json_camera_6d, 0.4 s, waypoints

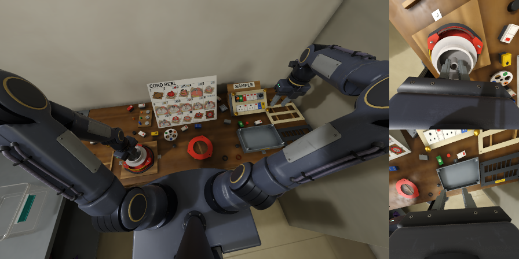R 396 -123 614, 0 50 86, 100 1 0, 40. L -332 138 714, 0 50 87, 35 -81 47, 18. Base. Camera 1588, 0 -50 -87
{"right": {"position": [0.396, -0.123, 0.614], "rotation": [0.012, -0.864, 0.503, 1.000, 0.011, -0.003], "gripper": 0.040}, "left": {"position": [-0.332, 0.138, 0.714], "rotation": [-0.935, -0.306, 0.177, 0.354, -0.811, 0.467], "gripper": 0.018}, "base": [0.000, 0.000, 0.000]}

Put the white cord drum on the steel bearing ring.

{"right": {"position": [0.395, -0.123, 0.614], "rotation": [0.012, -0.864, 0.503, 1.000, 0.012, -0.003], "gripper": 0.040}, "left": {"position": [-0.333, 0.140, 0.718], "rotation": [-0.935, -0.307, 0.177, 0.354, -0.812, 0.465], "gripper": 0.013}, "base": [0.000, 0.000, 0.000]}
